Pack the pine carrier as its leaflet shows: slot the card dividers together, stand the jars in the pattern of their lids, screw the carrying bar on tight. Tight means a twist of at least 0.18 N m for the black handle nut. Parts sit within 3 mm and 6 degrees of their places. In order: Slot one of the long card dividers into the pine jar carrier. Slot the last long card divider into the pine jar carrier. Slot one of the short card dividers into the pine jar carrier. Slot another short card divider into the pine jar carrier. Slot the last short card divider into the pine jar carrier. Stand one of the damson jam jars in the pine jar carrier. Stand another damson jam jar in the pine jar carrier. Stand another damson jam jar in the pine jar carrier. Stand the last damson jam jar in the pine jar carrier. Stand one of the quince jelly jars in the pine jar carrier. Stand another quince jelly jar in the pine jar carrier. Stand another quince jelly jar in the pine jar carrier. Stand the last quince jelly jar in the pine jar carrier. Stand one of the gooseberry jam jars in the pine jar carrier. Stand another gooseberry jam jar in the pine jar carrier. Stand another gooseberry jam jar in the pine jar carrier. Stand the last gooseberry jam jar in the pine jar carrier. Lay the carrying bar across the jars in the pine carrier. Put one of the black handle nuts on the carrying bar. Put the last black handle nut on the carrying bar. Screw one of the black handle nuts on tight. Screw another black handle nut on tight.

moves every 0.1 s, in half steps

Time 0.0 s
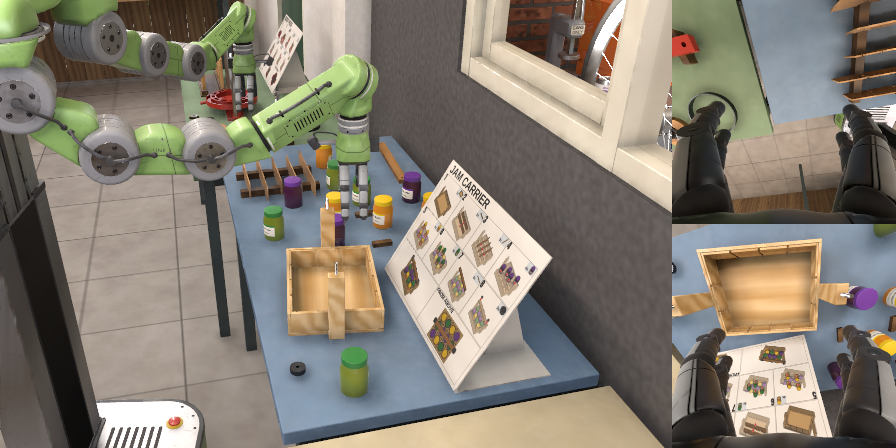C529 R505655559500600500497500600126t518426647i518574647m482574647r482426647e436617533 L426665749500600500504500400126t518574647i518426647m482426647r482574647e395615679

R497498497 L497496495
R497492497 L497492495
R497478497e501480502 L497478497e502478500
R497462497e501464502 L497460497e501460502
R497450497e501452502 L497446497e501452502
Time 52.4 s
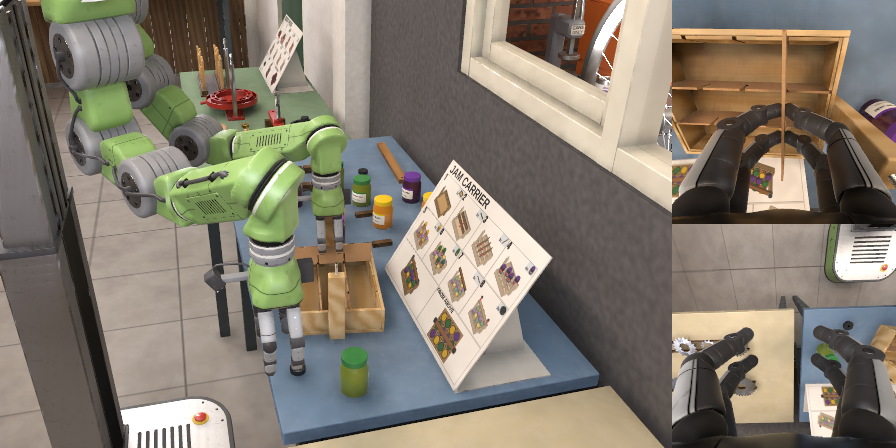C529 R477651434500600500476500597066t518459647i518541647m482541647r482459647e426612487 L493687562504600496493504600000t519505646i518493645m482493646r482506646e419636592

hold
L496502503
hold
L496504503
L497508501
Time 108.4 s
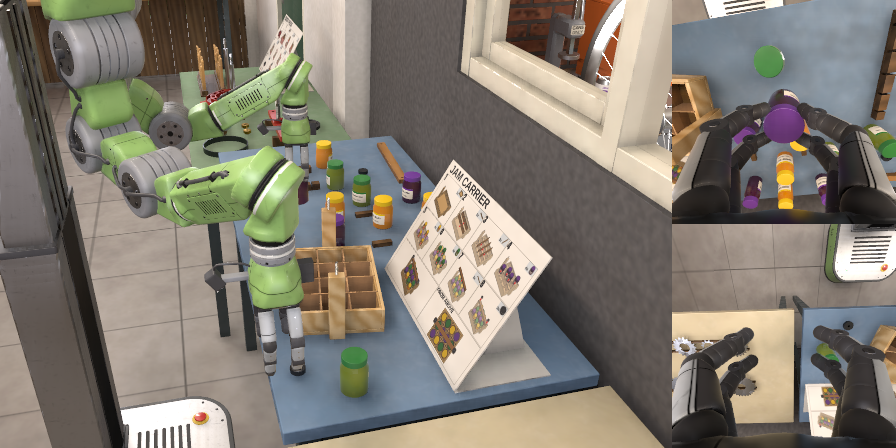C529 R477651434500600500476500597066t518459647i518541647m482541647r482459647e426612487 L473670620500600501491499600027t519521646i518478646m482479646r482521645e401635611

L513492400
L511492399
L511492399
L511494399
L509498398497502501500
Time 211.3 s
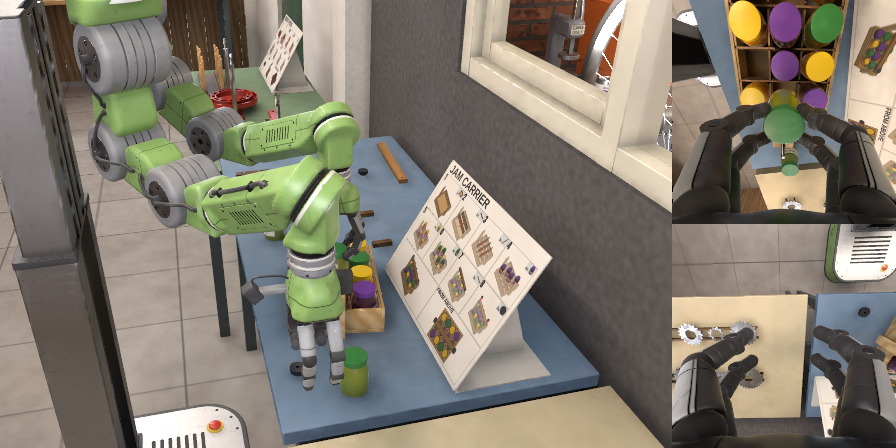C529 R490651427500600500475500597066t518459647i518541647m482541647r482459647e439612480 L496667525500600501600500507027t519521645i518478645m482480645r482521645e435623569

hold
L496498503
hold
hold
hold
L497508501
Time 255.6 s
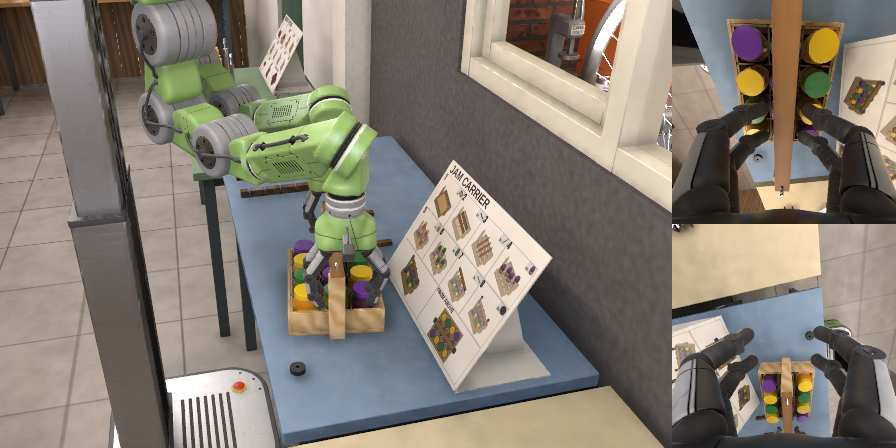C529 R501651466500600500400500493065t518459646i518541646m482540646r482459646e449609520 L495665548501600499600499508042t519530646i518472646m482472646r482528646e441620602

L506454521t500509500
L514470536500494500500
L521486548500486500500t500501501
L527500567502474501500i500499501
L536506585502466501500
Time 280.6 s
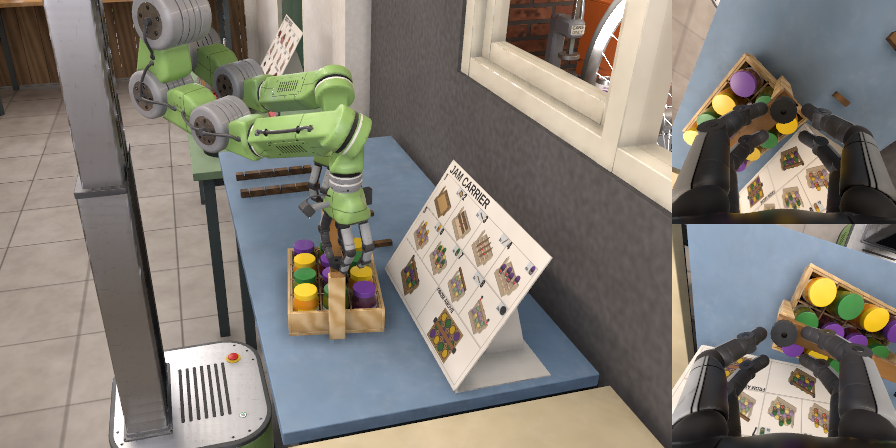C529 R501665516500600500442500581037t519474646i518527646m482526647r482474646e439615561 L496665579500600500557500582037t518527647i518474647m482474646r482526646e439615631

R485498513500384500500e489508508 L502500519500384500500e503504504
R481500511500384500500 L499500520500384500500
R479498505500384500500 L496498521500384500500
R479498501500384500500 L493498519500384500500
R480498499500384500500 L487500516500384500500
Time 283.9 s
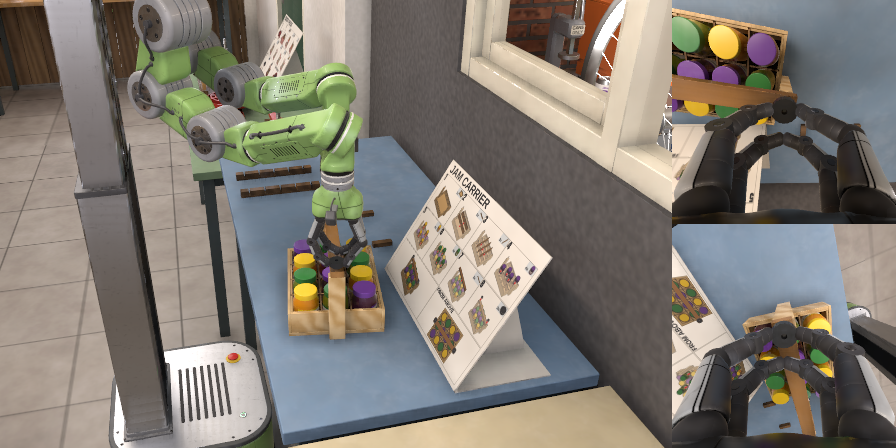C529 R498666518500600500403500522020t519482646i518519645m482505641r482494641e437620563 L497665582500600500490500599020t519518646i518482646m482495641r482505641e439617632

R513496496500616500500t500520491i500472487m500486492r500514493 L496498485500618500500t500479491i500530486m500515492r500485492
R513498493500616500500t500519492i500473488m500487493r500513494 L492498485498618499500t500480492i500529487m500513493r500487493
R510498489500616500500i500474489m500488494 L489498486498616499500t500481492i500528488m500512494r500488494
R506496487500616500500t500518493r500512494 L486498488500616500500t500482492i500526488r500489494
R503498486500616500500t500517493i500475489m500489494e514506485 L482498491500618500500t500482493i500526489m500511495r500489495
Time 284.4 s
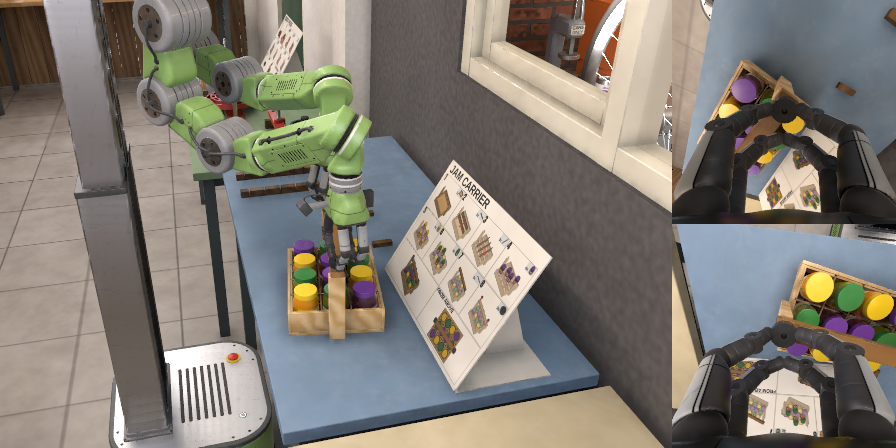C529 R501665515500600500474500597021t519482646i518519646m482505642r482494642e442625559 L495665578500600500584500555021t519519646i518482646m482494642r482505641e439613630

R501498485498616499500i500476490m500489495r500511495e509504487 L480498495500618500500t500483493i500525489m500510495r500490495
R496498485498616499500m500490495r500510495e504498491 L479498498500616500500e496492500
R492498485500616500500t500516494i500477491 L479498501500616500500i500524490m500509496r500491496e490496502
R489498486500616500500 L481498506500616500500t499483494e488492505
R486498488498616499500i500478491m500491495r500509496 L482498509500618500500t499484494
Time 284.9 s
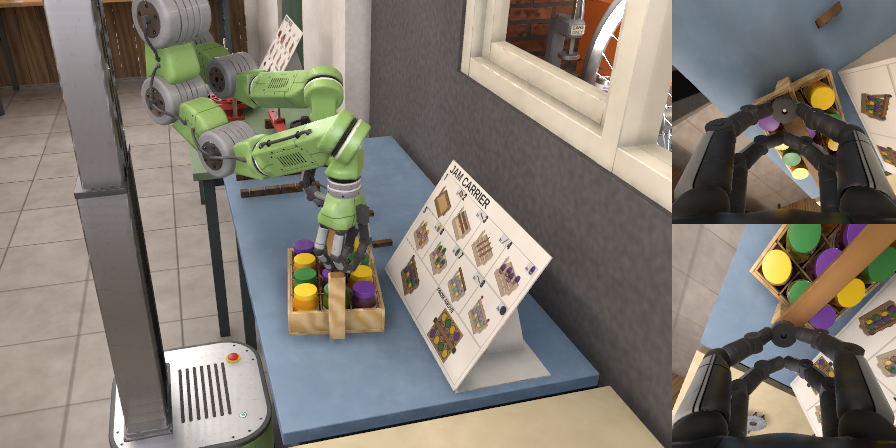C529 R500666511500600500573500568021t519482646i518519646m482505642r482494642e443626557 L490665578500600500587500451021t519519646i518482646m482494642r482505642e435611631

R484498492498616499500m500492496 L483498512500618500500
R482498496500616500500t500515494i499479492r500508496 L486498515500618500500i501523491m500508496r500492496
R481498497500616500500 L489500517500618500500t500485494i501522491m500507496r500493496
R479498501500616500500 L493500519500616500500i501521491m500507497r500493497
R481498506500616500500i499480493m500493497r500507497 L497498519500616500500i501521491r500494497
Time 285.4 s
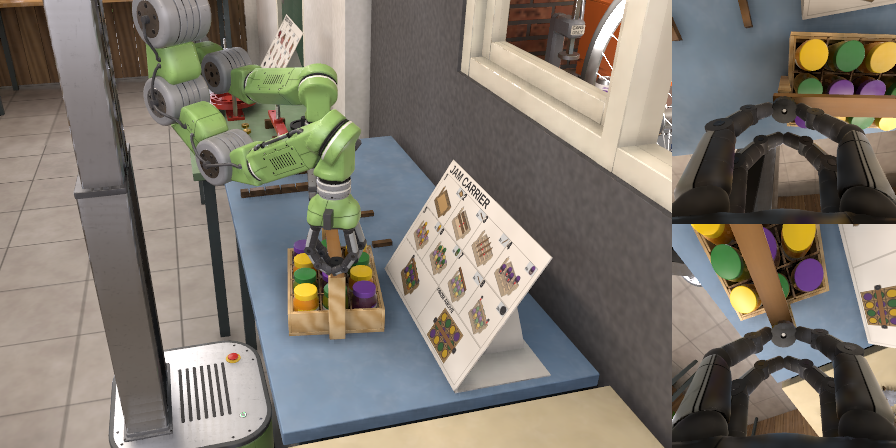C529 R496665510500600500595500467021t519482646i518519646m482505642r482494642e442631556 L488665582500600500497500400021t518519646i518482646m482494642r482505642e432609635

R482498509500616500500 L499500520500616500500
R485498513500616500500t500514495 L504500518500618500500
R486498515500616500500i499481492 L508500515502618501500
R489500517500616500500 L511498514502618501500
R494500517500608500500i499481492m500494497r500506497 L511498510500610500500
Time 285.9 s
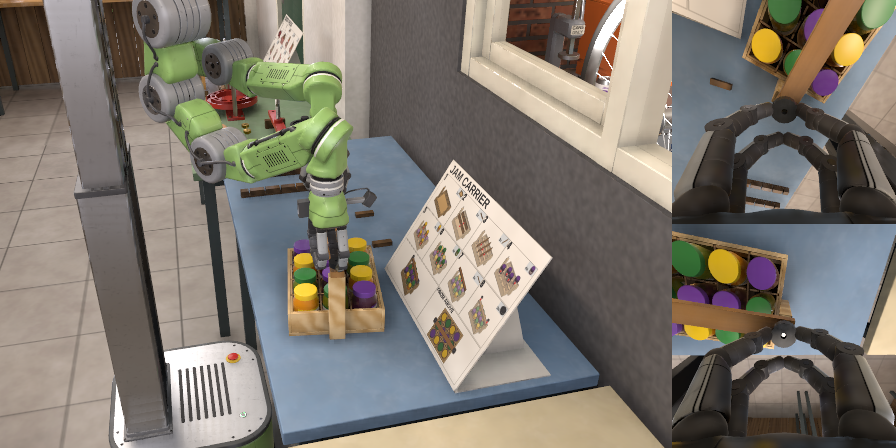C529 R493666513500600500516500401021t518482646i518519646m482505642r482494642e438631559 L490665585500600501410500456021t519519646i518482646m482494642r482506642e432604637

R496498512500568500500t500513495i499482493m500495497r500505498 L506500505500568500500
R497498505500526500500i499483494 L501500503500524500500
Ri499483494m500495498
Ri499483494 L496498503
Ri499483493
Ri499483493
Rt500510496i499487495m500496498r500504498 Lt500489496i501516494m500505498r500495498
Rt500503499i500495499m500499500r500501500 Lt500496499i500506498m500502499r500498499
Rt500499500i500501500m500501500r500499500 Lt500501500i500499500m500499500r500501500
R497496501t500499500i500501500m500501500r500499500 L497498501t500501500i500499500m500499500r500501500
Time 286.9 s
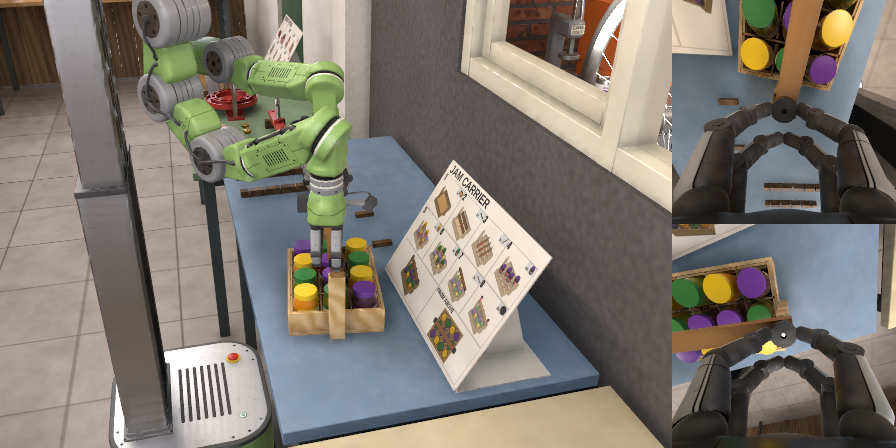C529 R493665514500600500496500400024t518480647i518520646m482507643r482493643e438630560 L491665586500600500403500475024t519520647i518480647m482493642r482506642e433603637

R497498501500492500500t500498500i500502500m500502500r500498500 L497498501500494500500t500502500i500499500m500498500r500502500
R498500495500452500500t500498500i500502500m500503500r500498500 L492498498500454500500t500502500i500498500m500498500r500502500
R500500487500408500500t500495500i500506500m500509501r500492501 L485500495500410500500t500506500i500495500m500492501r500508501
R504498484501388498500t500495500i500507500m500514503r500487503 L482500491500388500500t500508500i500494500m500486503r500514503
R507496486499384497500i500505500m500514503r500486503 L486498488501384498500t500504500m500486503r500514503
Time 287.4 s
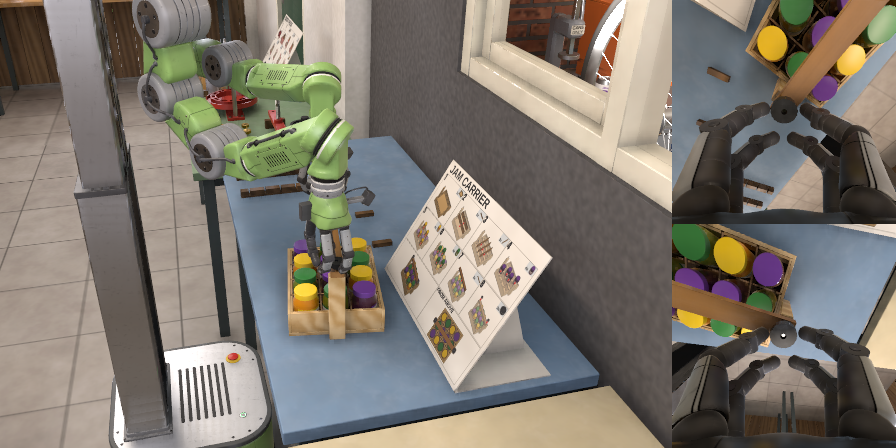C529 R493666512500600501550501414035t518475647i518526646m482515644r482485644e438628559 L489665585499600500431500428035t519526647i518475647m482485644r482514643e432606637

R510498489498384499500i500501500m500510502r500490502 L489498486501384498500i500498500m500490503r500511503
R513498493500384500500m500506501r500494501 L492500485500384500500t500498500m500494502r500507502
R515498496500384500500 L496500485498384499500
R516498499498384499500m500502501r500498501 L501498485498384499500m500498500
R513498504500384500500 L503498486500384500500
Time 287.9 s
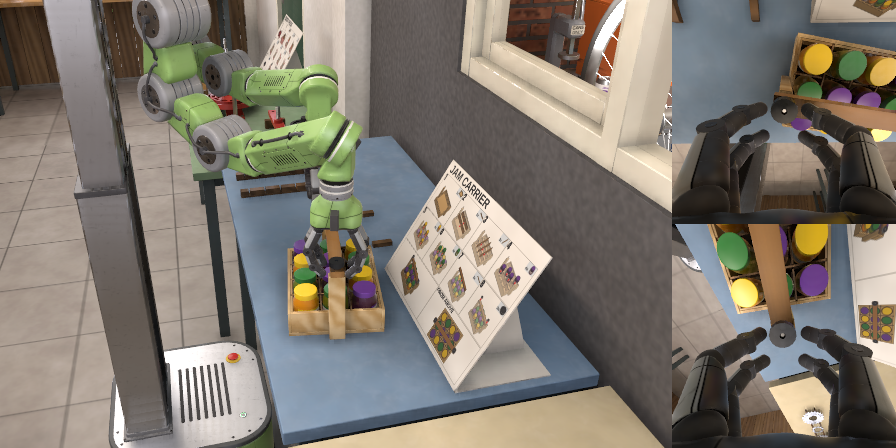C529 R498666509499600500600501504037t518473647i518527646m482525646r482475646e441623558 L488666580500600500531500405037t519526647i518473647m482475647r482526647e433610634

R513496509500384500500 L507496486500386500500
R513496511501384498500 L510498489500386500500
R510498512501384498500 L513498493500384500500
R508498515500384500500 L515498496501384498500
R504498518498384499500 L513498500501386498500
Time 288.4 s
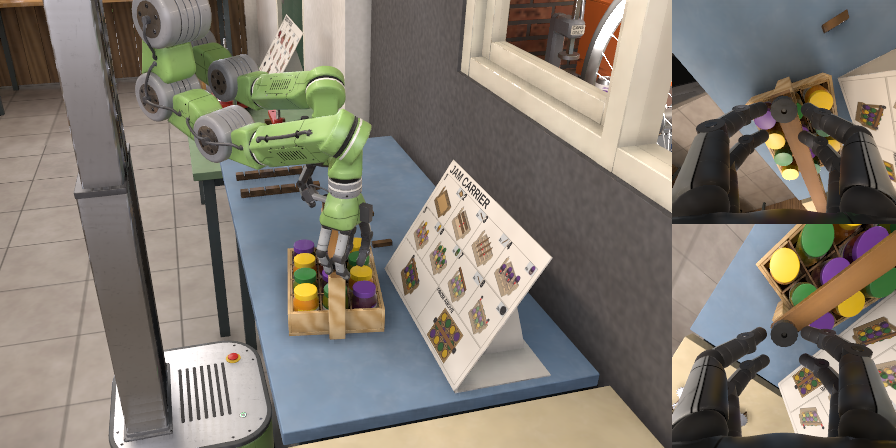C529 R501666512500600500543500590037t518473647i518527646m482526647r482474647e442618558 L492665577500600500598501483037t519526647i518473647m482474646r482526647e436612630

R499498520500384500500 L513498504500384500500
R495498520500384500500 L514498507498384499500
R493498519500382500500 L513498511498384499500
R489498517500384500500e488496510 L509498513500384500500
R486498515501384498500e489508508 L507498517500384500500e507508499
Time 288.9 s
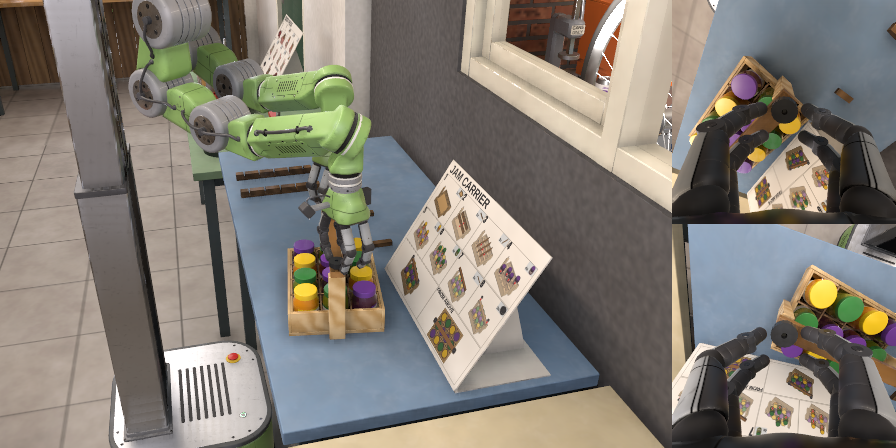C529 R501666516500600500440500580037t518473647i518527646m482526647r482474647e439615561 L496665579500600500562501579037t519526647i518473647m482474646r482526647e439615630

R483498512500384500500 L504500518500386500500e504510506
R482496509500382500500e490508506 L500498518500386500500e503502504
R480498508500382500500 L496500521500384500500
R479498501500384500500e491508504 L493498519500384500500e499506506
R479498496500384500500 L489498517500386500500
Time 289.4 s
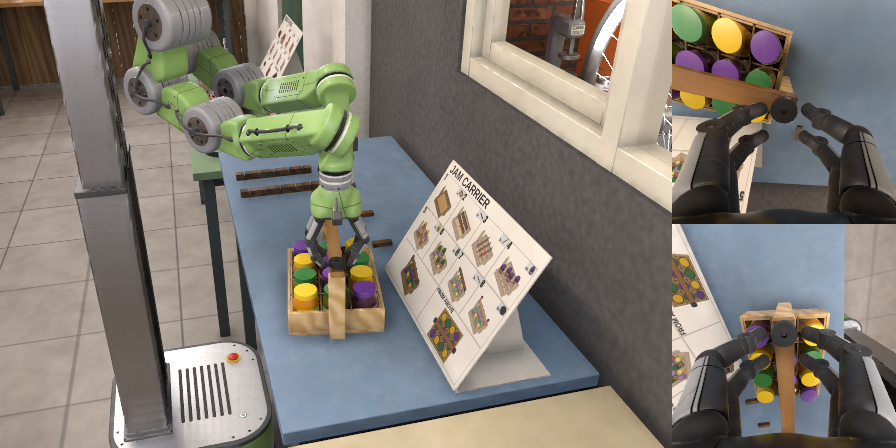C529 R497665518500600500401500483037t518473647i518527646m482526647r482474647e435617564 L496665583500600500460500592037t519526647i518473647m482474646r482526647e439618633

R481500493500384500500 L486498515500384500500
R484500492500392500500 L485500513500392500500
R489498495500432500500 L489500508500432500500
R496498500500474500500e504524496 Le504512496
R497498501
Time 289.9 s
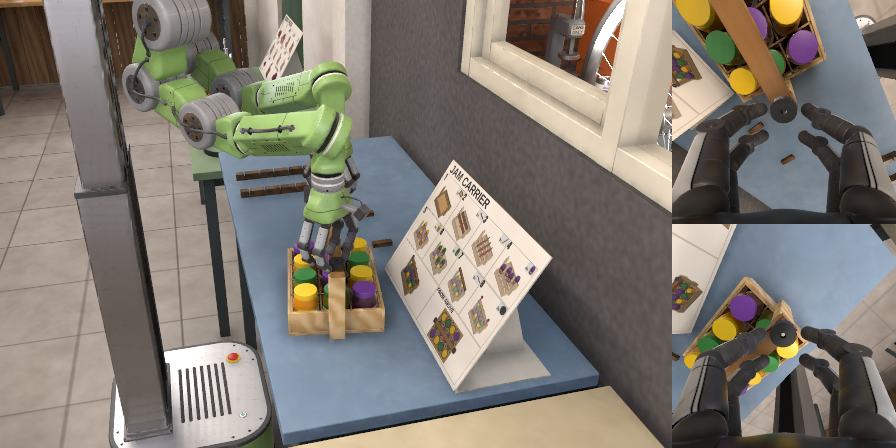C529 R494666517500600500439500421037t518473647i518527646m482526647r482474647e434616564 L494666586500600500409500541037t519526647i518473647m482474646r482526647e437622635

L498498499500500500500
L497498501
Rt500503500i500498500m500497500r500503500 Lt500497500i500503500m500502500r500497500
R496496503500502500500t500509500i500492500m500491500r500509500 L496498503500502500500t500491500i500509500m500508500r500492500
R498496504500504500500t500503500i500498500m500498500r500502500 L497498501500504500500t500497499i500504499m500504499r500496499
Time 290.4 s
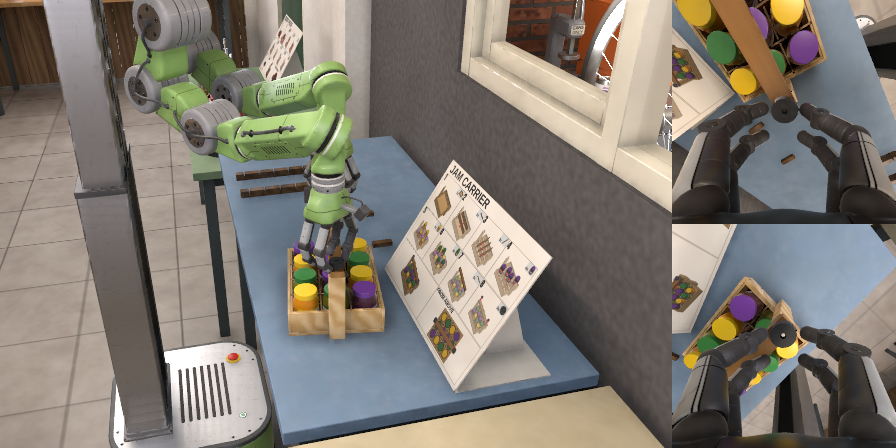C529 R494666516500600500438500421032t518477647i518524646m482523647r482477647e434617564 L494665586500600500409500542031t519523647i518476647m482476646r482523647e437622635

Rt500508497i500488497m500488496r500512496 Lt500489496i500517494m500517494r500483494
R499498502500504500500t500517492i500475490m500475489r500524489 L497498501500502500500t500499500i500501500m500503500r500497500
Rt500527488i500463481m500463481r500536481 L497498501500504500500t500502501i500498501m500501502r500498502
R498498504498510499500t500527488i500463480r500529484 L499498502500512500500t499500500i500501500m500496502r500504502
R502498505498546499500m500478487r500522488 L504498497500546500500t500488495i500518493m500514494r500486494
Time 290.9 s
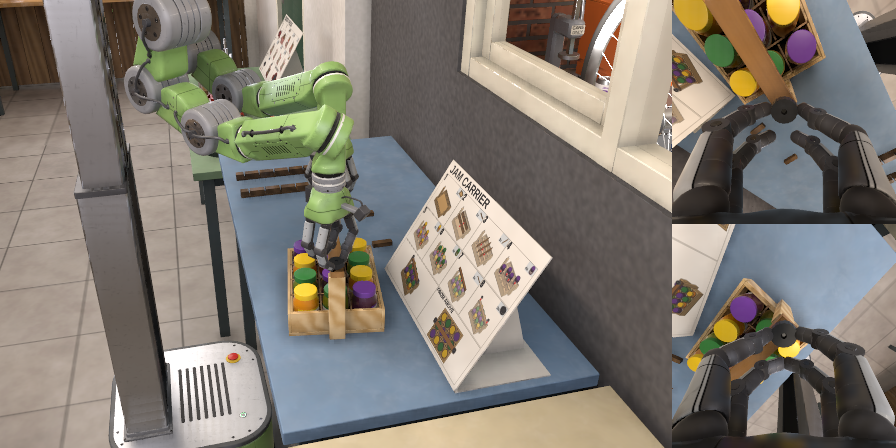C529 R494666517500600500434500425021t518482645i518519645m482505640r482495640e434618564 L494666585500600500412500547026t518521647i518479646m482483646r482516646e437621634

R507498508500586500500t500525488i500465481m500480488r500521489 L508498493501584498500t500476490i500533485m500530485r500470484
R512498508500608500500t500523489i500467483m500481490r500519490 L508498488501606498500t500473487i500538479m500533480r500467480
R514498507500616500500t500522490i500468485m500483491r500517491 L504496487500614500500t500475488i500536481m500523487r500477487
R514498503500618500500t500521491i500469486m500484492r500516492 L503496486499616502500t500476489i500534483m500521489r500479489
R513498500500616500500t501520491i500470486r500515492 L499496484497616501500t500478490i500532484m500519490r500481490
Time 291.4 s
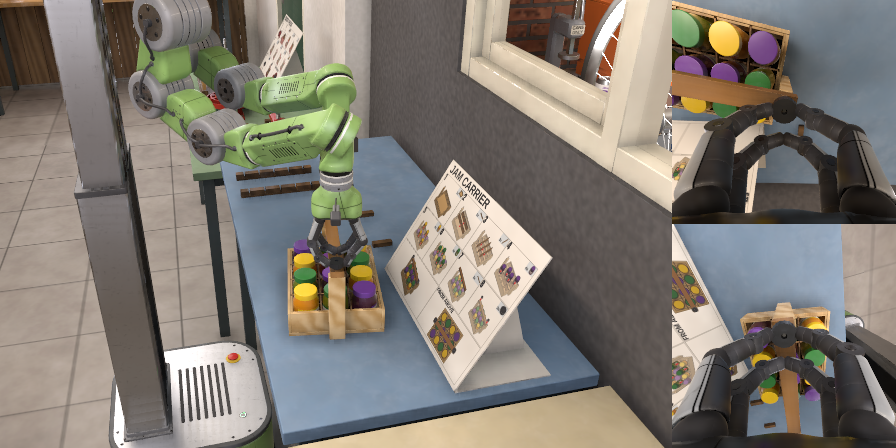C529 R498666518500600500401500510021t518482645i518519646m482505641r482495641e437623562 L497666582500600500485499599020t519518645i518482646m482495641r482505642e439617632

R513498496500616500500t501519492i500471487m500485493r500514493 L495496484498616499500t500479491i500531485m500518491r500483490
R513498493500618500500i500472487m500486493r500513493 L492496485498614499500t500480492i500529487m500516492r500484492
R510498489500618500500t500518493i500473488m500487493r500512494e518508487 L487498487500614500500t500481492i500527487m500515492r500486492
R506498487498618499500i500474489m500488494e513498488 L486498488500616500500t500482493i500526489m500514493r500487493e496494494
R503498486498618499500t500517493r500511494e510496489 L482498491500616500500t500483493i500525489m500512494r500488494e495500493
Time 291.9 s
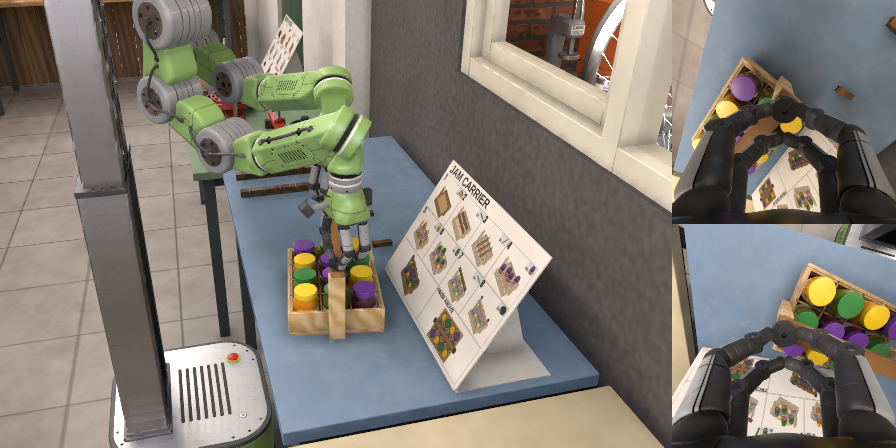C529 R501666515500600500463500593021t518482646i518519646m482505642r482495642e442625559 L495666578500600500580500560021t519518646i518482646m482494642r482505642e439613630

R499498484500618500500t500516493i500475489m500489494e510502489 L480498495500616500500t499484494i500524490m500511494r500489494e493496496
R496498485500616500500i500476490m500490495r500510495 L480498499500616500500i500523491m500511495r500490495e489490504
R492498485500616500500 L480498504500616500500t500485494i501522491m500510495e488490505
R488498487500618500500i500477490r500509495 L481498506500616500500r500490495
R486498488498618499500 L481498511500616500500t500486495i501521491m500509496r500491496
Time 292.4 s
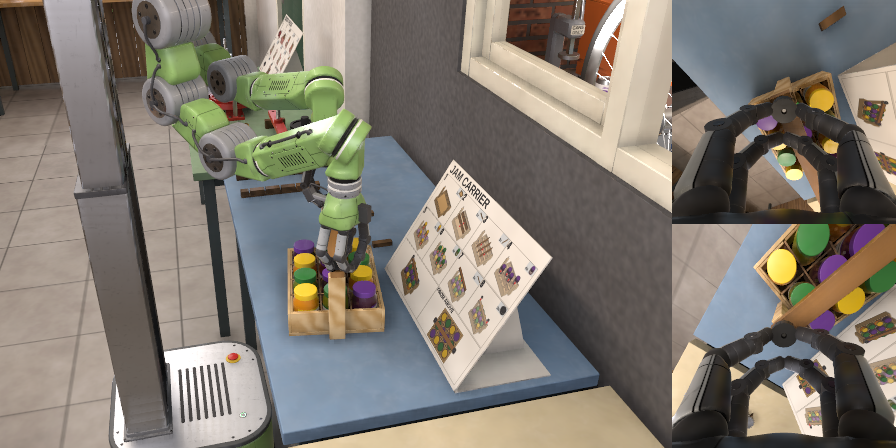C529 R500666511499600500566500575021t518482646i518519646m482506642r482494642e443628556 L490666577500600500590500457021t519518646i518481646m482494642r482505642e435612631

R484498492498616499500 L484498514500616500500r500492496
R482498496500618500500 L487498516500616500500m500508496
R480498499500618500500 L491498518500616500500t500486495i501520492
R481498502500618500500 L493498519500616500500t500487495i501519492m500507496r500493496
R481498506500618500500 L497498519500616500500i501519493m500507497
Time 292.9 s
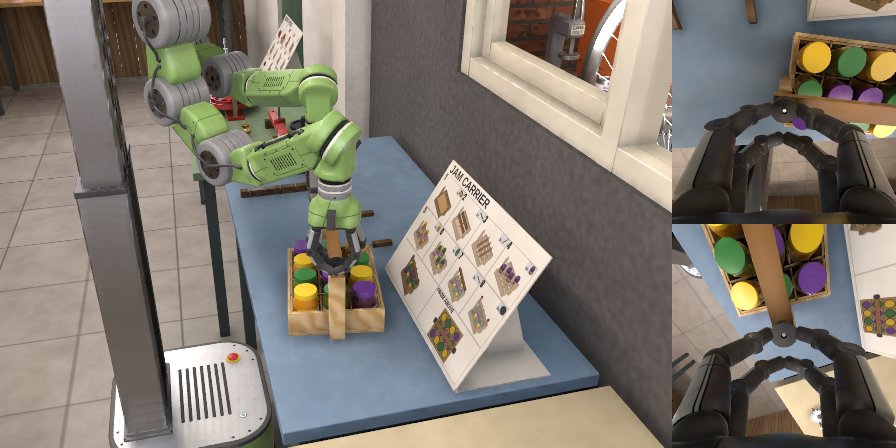C529 R496666510500600500597500476021t518482646i518519646m482505642r482494642e441631556 L488666581500600500505500400021t519519646i518481646m482494642r482505642e432611635

R482498509500616500500 L502500519500616500500i501519493r500493497
R485498513500616500500 L504498518500616500500i501519493
R487498516500618500500 L508498515500616500500
R491498518500618500500 L512498513500616500500
R494498517500610500500 L511498510500608500500
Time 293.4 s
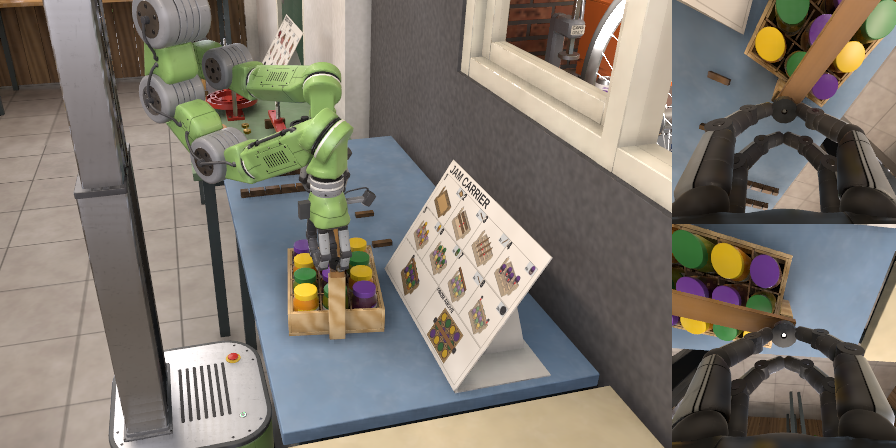C529 R493666513500600500523500403021t518482646i518519646m482505642r482494642e438631559 L490666585500600500414500448021t519519646i518481646m482494643r482506643e432606637

R496498512500568500500 L506498505501568498500
R497498505500526500500 L501498503
L497498501500504500500
Lt500488495i501518493m500506497r500494497
hold
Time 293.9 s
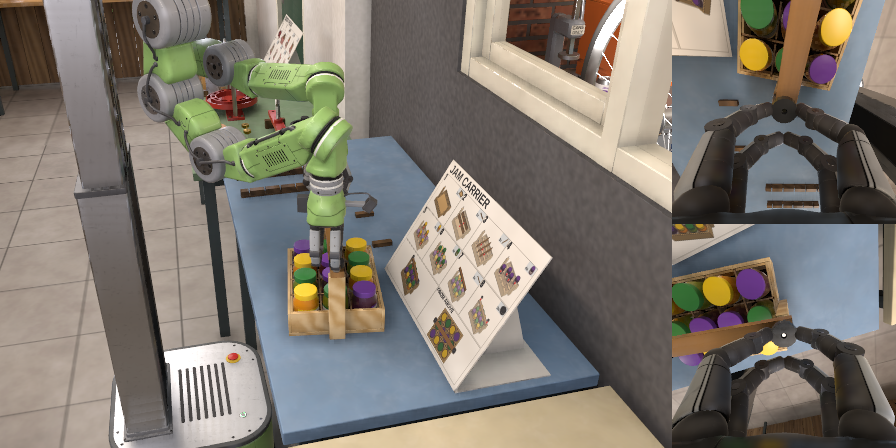C529 R493666514500600501492500400021t518482646i518519646m482505642r482494642e437631560 L491666586500600500403500477021t519519646i518481646m482494643r482506643e433605637

Rt500512495i500482493m500492496r500508496e501502498 Lt500491497i501514495m500505498r500495498e501492498
Rt500504499i500494498m500497499r500503499 Lt500497499i500505498m500502499r500498499
Rt500499500i500501500m500501500r500499500 Lt500501500i500499500m500499500r500501500
R497496501t500499500i500501500m500501500r500499500 Lt500501500i500499500m500499500r500501500
R498498499500492500500t500498500i500501500m500502500r500498500 L497498501500492500500t500502500i500499500m500498500r500502500
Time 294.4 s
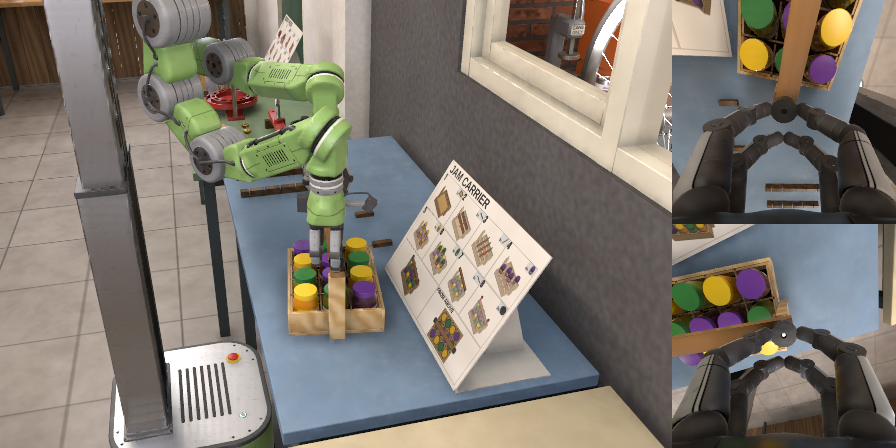C529 R493666514500600500492500400025t518480646i518521646m482507642r482493642e438630560 L491666586500600500403500476025t519520646i518479647m482492643r482507643e433604637

R499500493498452499500t500498500i500502500m500502500r500498500 L492498498500452500500t500502500i500498500m500498500r500502500
R500500487498408499500t500495500i500506500m500508501r500492501 L485500495500410500500t500506500i500495500m500492501r500508501
R503498486500388500500t500493500i500507500m500514503r500487503 L484500492500388500500t500507500i500494500m500486503r500515503
R506498487500384500500i500504500m500514503r500486503 L486498488501384498500t500505500i500496500m500486503r500515503
R510498489500384500500t500499500i500501500m500511503r500489503 L488498487500386500500t500501500m500489502r500511502
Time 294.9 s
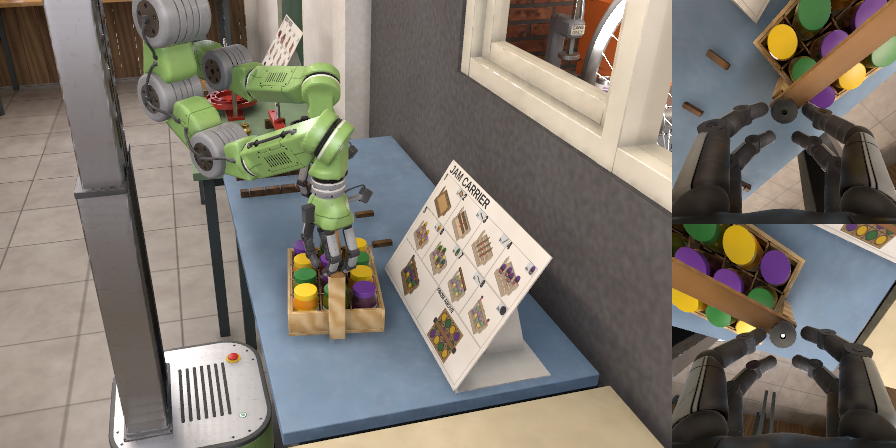C529 R494666511500600500565500424039t518472646i518527646m482519645r482481644e439627559 L489666584500600500447500415038t519528647i518474647m482480645r482520645e432608636

R512498490500384500500 L492500485500386500500t500499500m500494501r500506501
R514496494501386498500m500504501r500496501 L496500485500384500500
R516496499501386498500 L501498485500384500500
R516498504498384499500 L503498486500386500500m500499500r500501500
R514498507498384499500 L504498487500386500500
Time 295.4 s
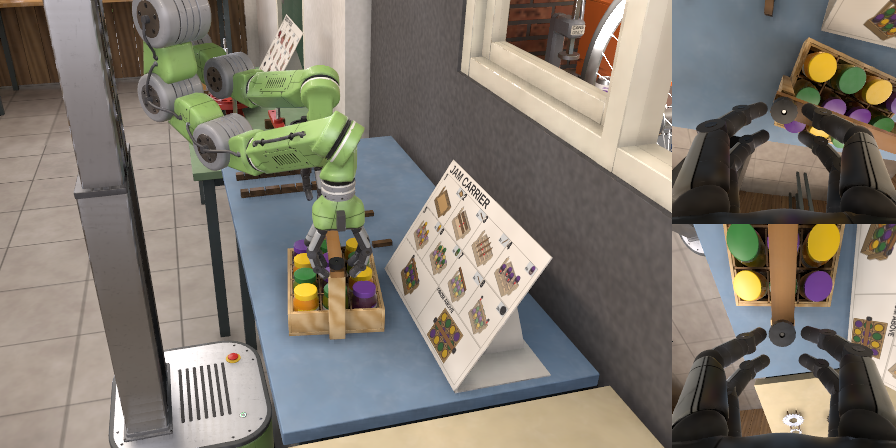C529 R499666509500600500598500522038t518473646i518527646m482526646r482474646e441622557 L488666579499600500549501413037t519527647i518474647m482474646r482526646e434611633

R511498510500384500500 L510498489501386498500
R509498513500384500500 L513498493501384498500
R508498515500384500500 L513498496500384500500
R504496518500386500500 L514498498498386499500
R501496521501384498500 L514498503499384497500
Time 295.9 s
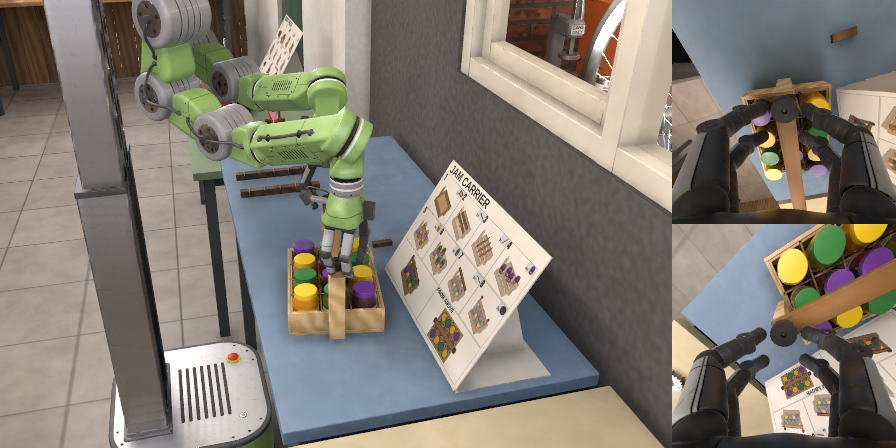C529 R502666513499600500527500596038t518473646i518527646m482526646r482474646e441618559 L492666577499600500600501502037t519527647i518474647m482474646r482526646e437613630

R497498519501384498500 L514498507500384500500
R493498519500384500500 L513498511500386500500
R491498518500384500500e490492511 L511498514500386500500
R487498516500384500500e489504508 L507498517500384500500e506508501
R485498513500384500500e489510508 L504498518500384500500e504502502
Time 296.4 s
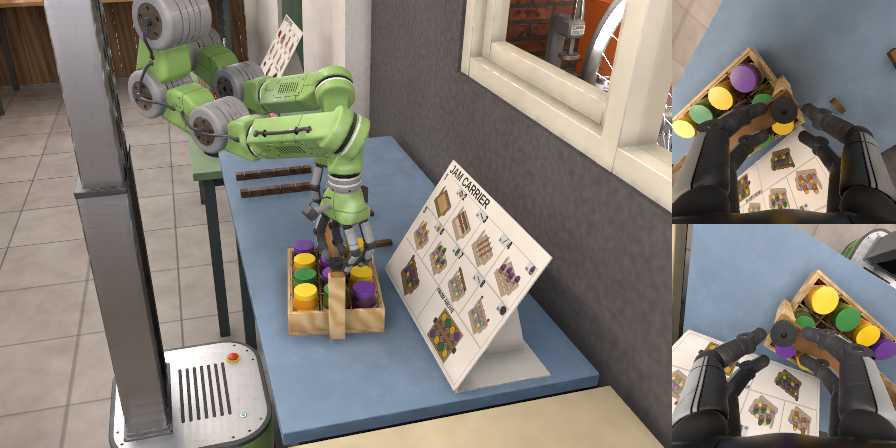C529 R500666517500600500427500569038t518473646i518527646m482526646r482474646e438615562 L496666579500600500546500589037t519527647i518474647m482474646r482526646e439616631

R482496509500386500500e487506507 L500498518500386500500e500508509
R479498505500386500500 L497498519501386498500e498518508
R479498503500384500500e489510504 L493498519501384498500e499510502
R480498499500382500500 L489498517500384500500
R483500494500384500500e494508499 L486500515500386500500e497506505
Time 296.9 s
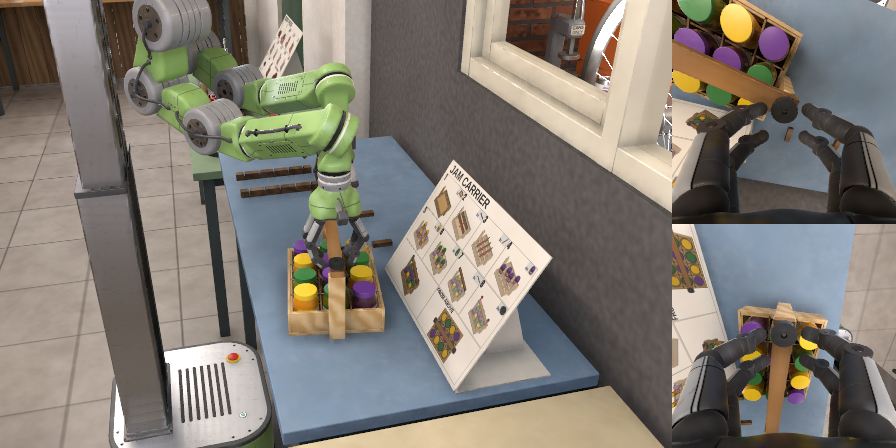C529 R496666518500600500405500468038t518473646i518527646m482526646r482474646e435617564 L496666584500600500443500582037t519527647i518474647m482474646r482526646e438619633

R484500492500392500500 L487500513500394500500
R489498495500432500500 L489498508500432500500
hold
R497498501500496500500 L497498501
hold
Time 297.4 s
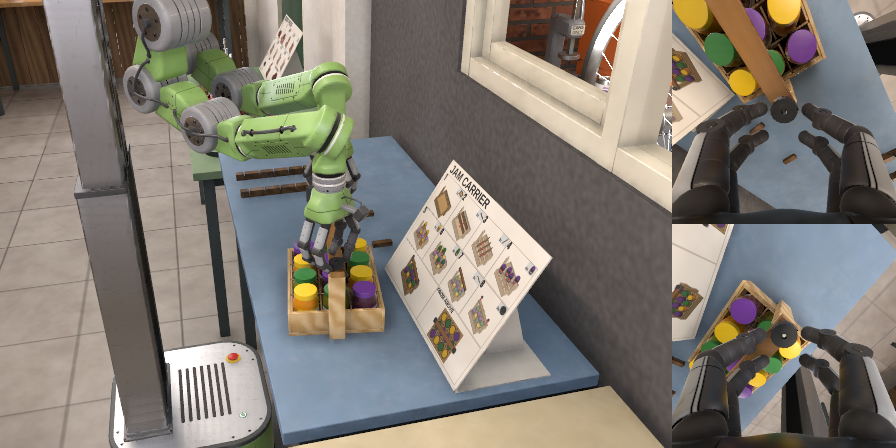C529 R494666517500600500434500425038t518473646i518527646m482526646r482474646e434616564 L494666585500600500410500544037t519527647i518474647m482474646r482526646e437621634

hold
R496496503500502500500t500502500i500498500m500498500r500502500 Lt500497500i500503500m500502500r500498500
R496496503500504500500t500508500i500493500m500492500r500507500 L497498501498502499500t500492500i500509500m500508500r500492500
Rt500508500i500492500r500507500e503510499 L497498501498504499500t500497500i500502500m500502500r500498500
R496498503500504500500t500507498i500490497m500489497r500510497 L496498503500504500500t500492498i500512497m500512497r500488497
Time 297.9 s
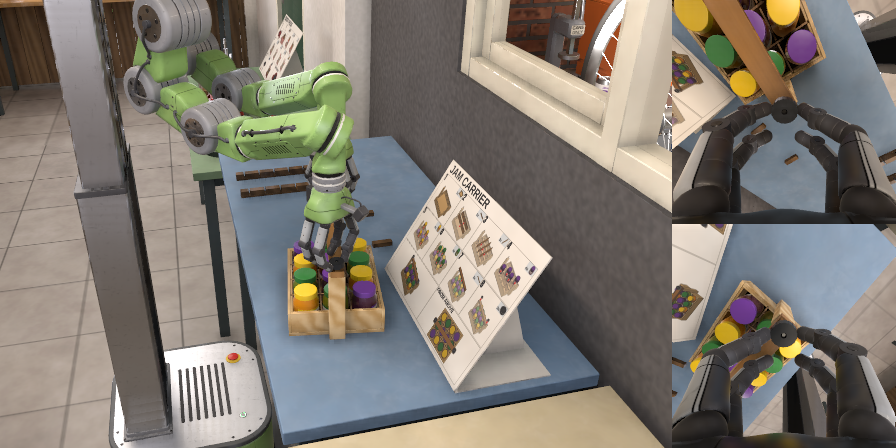C529 R494666517500600500432500427026t518480647i518521646m482519646r482480646e434617564 L494666585500600500411500546027t519522647i518478647m482478646r482522646e437621635

Rt500515494i500477491m500477490r500523491 Lt500483493i500525489m500525490r500475490
R499498502500510500500t500525488i500466482m500467482r500533483 L500498500501510498500t500474488i500537481m500536482r500464482
R504498506500546500500t500526487i500464481m500472484r500529484 L504498497500546500500t500474488i500538479m500529484r500471484
R507496508498584499500t501527487i500463481m500478488r500522488 L507496495500584500500t500473488i500537480m500521488r500478488
R512496508498606499500t501526488i500465482m500479489r500521489 L507496490500604500500t500475488i500536481m500520489r500480489
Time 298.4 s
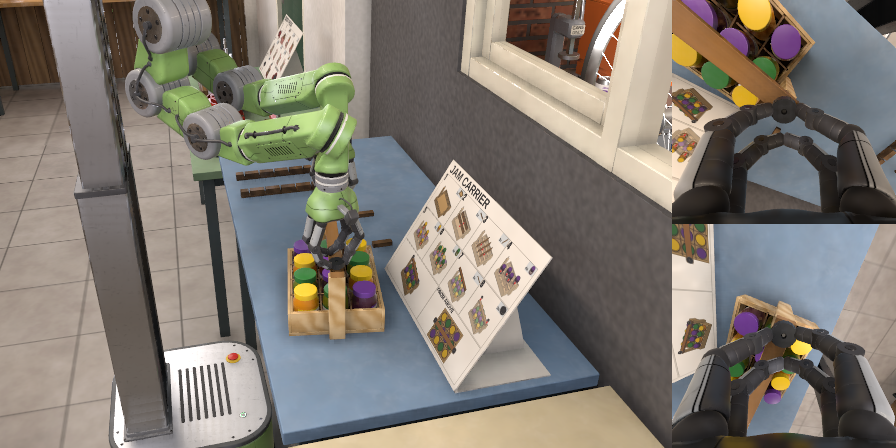C529 R496666518500600500407500462021t518482645i518518645m482504641r482494641e435619564 L496666584500600500438500579020t519518646i518482646m482495641r482505641e438620634

R515496505500614500500t501525489i500466483m500480490r500520490 L506498487498612499500t500477490i500534483m500518491r500482491
R515496501500614500500t500523490i500467484m500482490r500519490 L504498484498614499500t500479490i500533484m500517491r500484491
R514498498498614499500t500522491i500468485m500483491r500517491 L499498484500614500500t499480491i500531485m500515492r500485492
R512498495498616499500t500520491i500471486m500486492r500515492 L495498484500614500500t499481492i500529486m500514493r500486493
R511498492501616498500t500518492i500473488m500487493r500513493 L490498484498614499500i500528487m500513493r500487493e499476493
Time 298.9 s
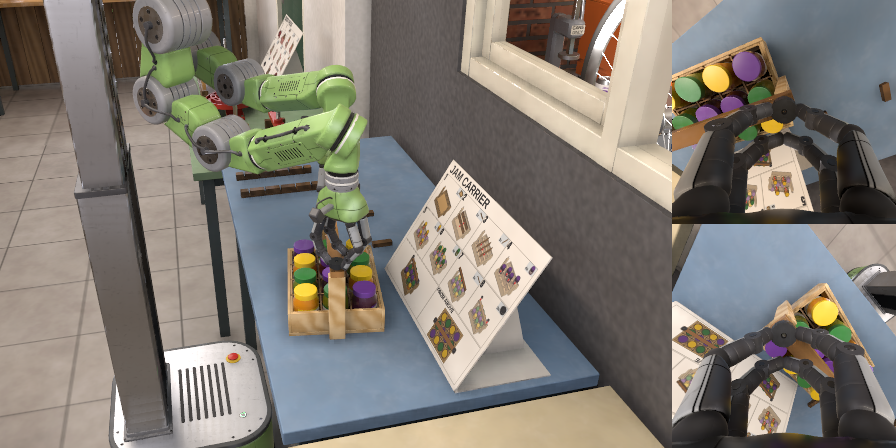C529 R500666517500600500422500563021t518482646i518519646m482505642r482494642e439625561 L496666580500600500539500592021t518518646i518482646m482495641r482505642e439615631

R508498488501616498500t500518493i500475489m500489494r500512494e515502487 L487498487498614499500t500482493i500528488m500512494r500488494e497486496
R506498487500616500500t500517493i500476490m500490495r500511495e515500487 L486498488500614500500i500527488e496484494
R503498486500616500500t500516493m500491495r500510495e515502487 L482498491500614500500i500526489m500511495r500489495e496484494
R499498484500616500500t500516494i500477491m500491496 L480498495500614500500t500483493m500510495r500490495e492484498
R495498484500614500500i500478491m500492496r500509496 L480498499500614500500i500525489
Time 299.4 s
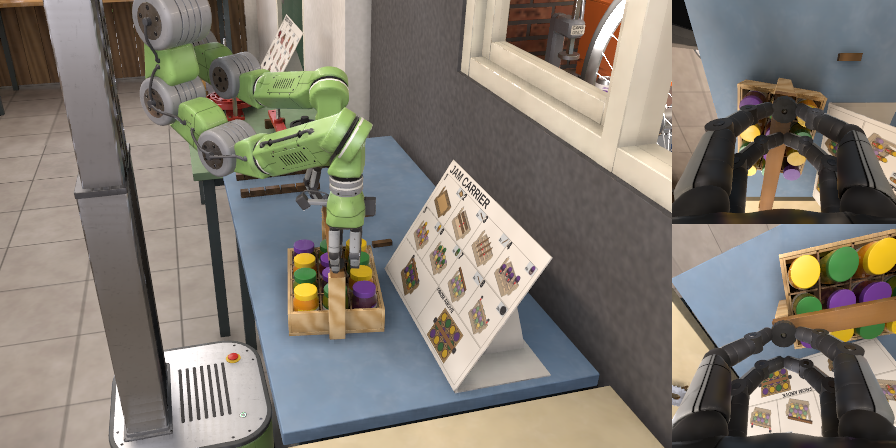C529 R502666513500600500519500598021t518482646i518519646m482505642r482494642e443626558 L493666577500600500599500511021t519518646i518482646m482494642r482506642e437610630

R492498485500616500500t500515494 L479498503500614500500t500484494i500524490m500509496r500491496
R488498487500616500500r500508496 L481498506500614500500i500523490
R485498490500614500500i500479492m500492496 L482498509500614500500m500508496
R484498492500614500500m500493496 L485498513500614500500i500522491r500492496
R482498496500616500500 L486498515500614500500t500485494
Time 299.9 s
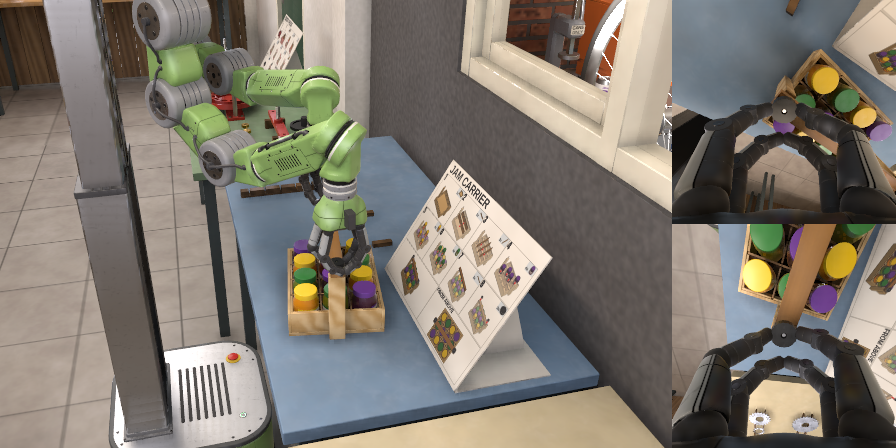C529 R498666510500600500596500530022t518481646i518519646m482505642r482494642e443631556 L489666579500600500558500418021t519518646i518481646m482494642r482506642e434609633

R480498499500616500500 L489498517500616500500m500507496r500493496
R481498502500614500500 L493500519500614500500i500521492m500507497r500493497
R481498506500614500500 L497498519500614500500
R482498509500616500500 L500498518502614501500
R485498513500616500500 L504500518502614501500
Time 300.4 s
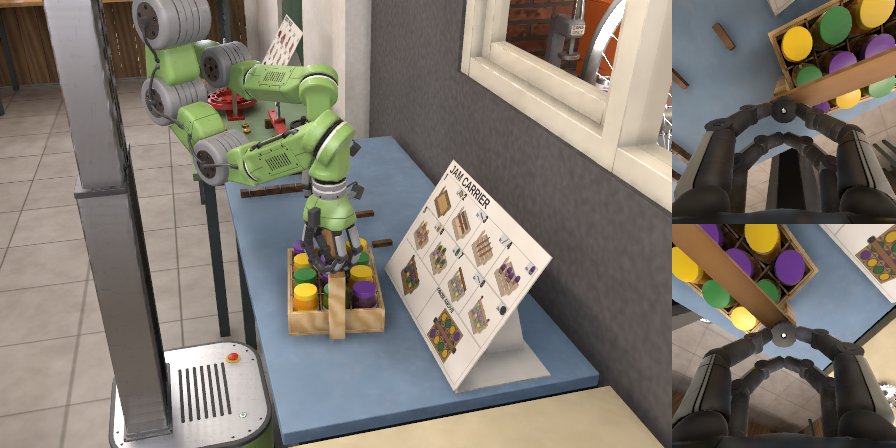C529 R494666511500600500571500430022t518482646i518519646m482506642r482494642e440631558 L488666583500600500456500410021t519518646i518481647m482494642r482506642e432606636

R488498514500616500500 L507500517500614500500e504496506
R489500517500616500500 L511498514500614500500t500486495m500506497r500494497e507500504
R494498517500608500500 L513500511500608500500
R496498512500568500500 L508500506500568500500t499487495i500521492
L500498504500524500500i500520492
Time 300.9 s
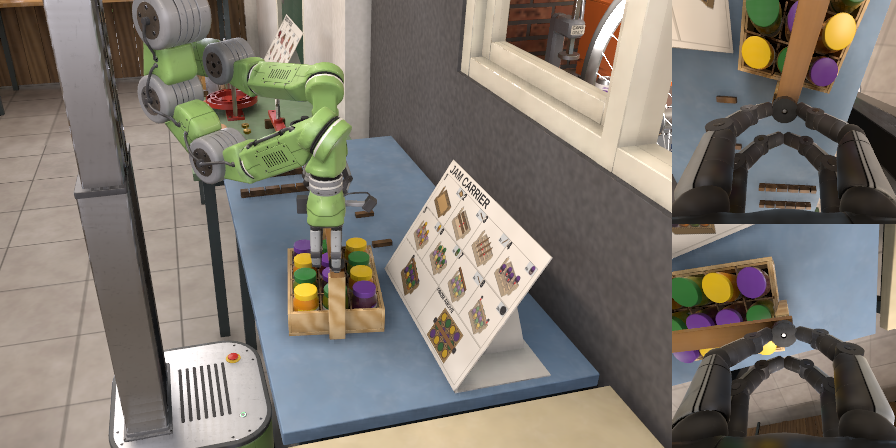C529 R493666514500600500496500400022t518482646i518519646m482506642r482494642e437631560 L491666586500600500404500472021t519519646i518482647m482494642r482506642e433604637

hold
hold
R497498501500500500500t501511496i500484494m500494497r500506497 Lt500490496i500515494m500504498r500496498
R497496501t500504499i500494498m500498499r500502499 L496498503t500497499i500505499m500501500r500499500
Rt500499500i500501500m500501500r500499500 Lt500501500i500499500m500499500r500501500
R497498501500492500500t500499500i500501500m500501500r500499500 L496498500500492500500t500501500i500499500m500499500r500501500
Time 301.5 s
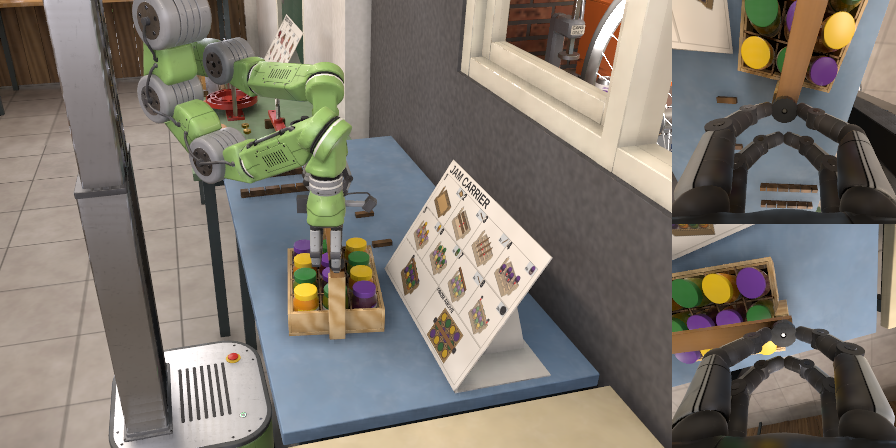C529 R493666514500600500496500400024t518480647i518520646m482507642r482493642e437631560 L491666586500600500404500472024t518520647i518480647m482493643r482507643e433604637

R498498495500452500500t500499500i500502500m500502500r500498500 L490498497500452500500t500502500i500499500m500498500r500502500
R502500487500410500500t500498500i500502500m500502500r500498500 L485500495500410500500t500502500i500498500m500498500r500502500
R504500487500390500500t500495499i500505500m500508501r500492501 L485500490501390498500t500506500i500495500m500492501r500508501
R507498486500384500500t500493500i500506500m500514503r500486503 L487500487501386498500t500507500i500493500m500486503r500514503
R510498489500384500500t500496500i500504500m500514503r500486503 L489498486500384500500t500504500i500496499m500486503r500514503
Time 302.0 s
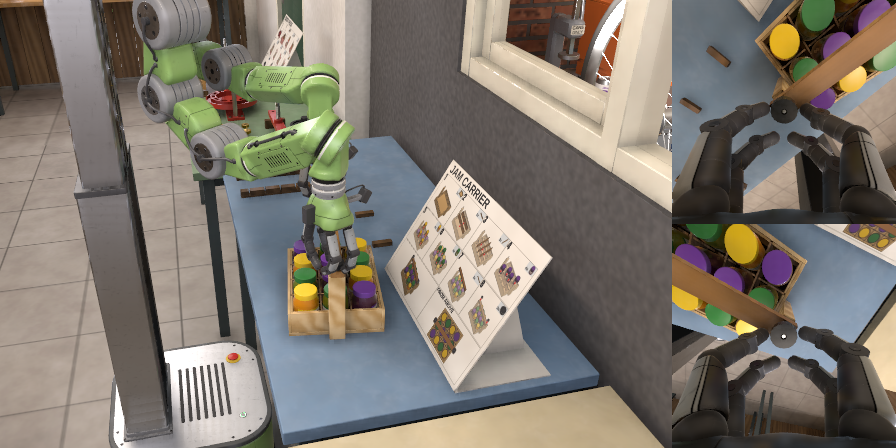C529 R494666511499600500567501426035t518474646i518525646m482514643r482485644e439628559 L488666584500600501451501413035t518526647i518475647m482485644r482514644e432608636

R513498491501384498500i500501500m500511503r500489503 L494498486500384500500t500501500m500489503r500511503
R513498496501384498500 L499498484498384499500t500499500
R513496500498386499500t501501500m500504501 L501498485499384497500r500504501
R513496504498386499500r500498500 L503498486500386500500m500498500r500502500
R514498507500384500500 L506498487500386500500
